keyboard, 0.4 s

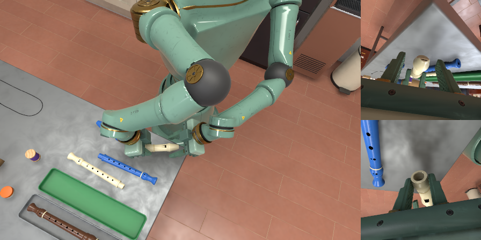R -42 792 281, 36 93 2, -7 0 100, 28. L 44 794 290, -64 77 -5, 7 0 -100, 56. Camera 852, 8 89 44, 100 -9 0

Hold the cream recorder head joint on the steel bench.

R> d32 r1 w4 e1 x10
